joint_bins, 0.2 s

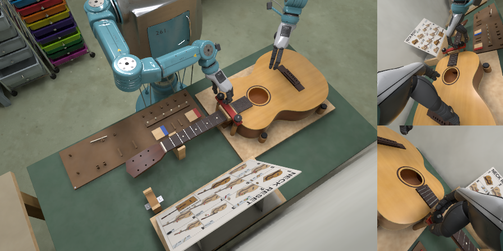R joints 99 12 -98 105 52 -79 87, 476 39 159, 0 -1 -100, 98 22 0, 39, tips 15 20 124, 24 74 126, 7 74 125. L joints 80 76 -63 113 96 -65 -9, 461 303 229, 0 0 -100, -71 71 0, 96, tips 15 12 123, 21 -106 124, 4 -106 125. Torso joints 317. Base. Camera 919 -389 1089, -38 24 -89, 52 85 0

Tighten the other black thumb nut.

131 147 125 128 146 182 51 103 128 128 128 128 128 128 128 128 128 128 128 128 128 128 128 128 255 128 128 128 128 128 128 128 128 128 127 128 128 128
